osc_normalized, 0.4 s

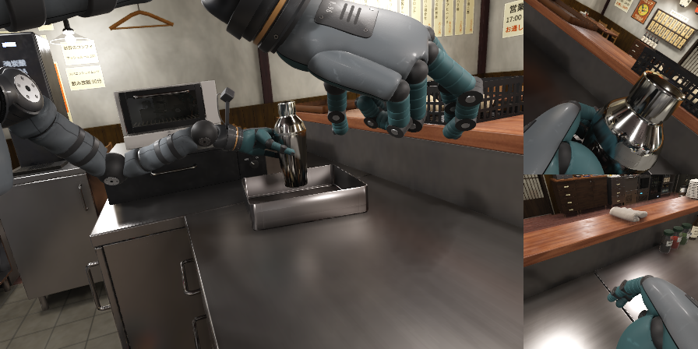R 650 -113 269, 31 52 -79, 86 -51 0, 85, tips 15 -4 125, 24 97 126, 7 97 125, -10 40 66, -22 39 60. L 591 378 156, 85 -33 -41, -36 -93 1, 64, tips 15 -9 124, 21 -87 125, 4 -88 125, -13 -87 122, -28 -84 109. Camera 533 -424 316, -4 96 -26, 99 0 -12

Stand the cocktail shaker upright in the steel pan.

[0.002, -0.002, -0.002, 0.000, 0.000, 0.000, -0.78, 0.000, 0.000, 0.000, 0.000, 0.000, 0.000, 0.000, 0.000, 0.000, 0.000, 0.000, 0.000, 0.000, 0.000, 0.000, -0.003, 0.025, -0.140, 0.009, -0.003, 0.017, -0.03, 0.000, 0.000, 0.000, 0.000, 0.000, 0.000, 0.000, 0.000, 0.000, 0.000, 0.000, 0.000, 0.000, 0.000, 0.000]
